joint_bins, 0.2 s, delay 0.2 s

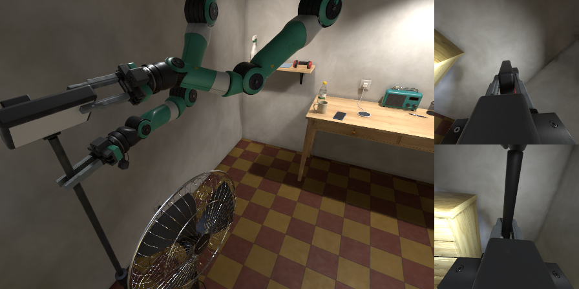R joints 8 25 67 -1 -10 1, 629 -293 1305, 98 -15 -13, -15 -99 0, 19. L joints -43 49 62 -60 -33 104, 588 -189 1511, 97 -25 4, -19 -61 77, 30. Torso joints 627. Base. Camera 873 203 1659, -78 -33 -54, -36 93 -4

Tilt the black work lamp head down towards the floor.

128 128 128 128 128 128 1 128 128 128 129 128 127 159 128 128 128 128
